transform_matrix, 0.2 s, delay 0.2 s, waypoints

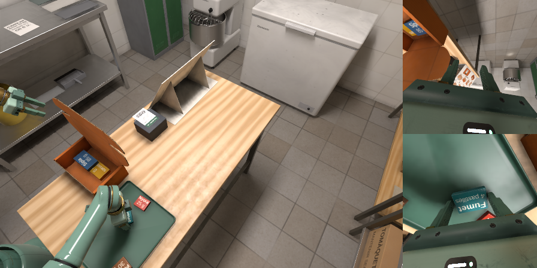R 618 -330 19, 0 1 -100, 40 92 0, 80. L 625 228 206, 58 -23 -78, 36 93 0, 50. Base. Camera 657 -716 911, 42 41 -81, 71 -71 0
right matrix: -0.915 0.403 -0.005 0.618 0.403 0.915 0.006 -0.330 0.007 0.003 -1.000 0.019; gripper: 0.080
left matrix: -0.727 0.364 0.582 0.625 0.284 0.931 -0.229 0.228 -0.625 -0.001 -0.780 0.206; gripper: 0.050
base: 0.000 0.000 0.000

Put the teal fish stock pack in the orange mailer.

right matrix: -0.916 0.401 -0.004 0.618 0.401 0.916 0.007 -0.330 0.006 0.005 -1.000 0.017; gripper: 0.040
left matrix: -0.730 0.362 0.580 0.625 0.284 0.932 -0.225 0.228 -0.622 0.001 -0.783 0.205
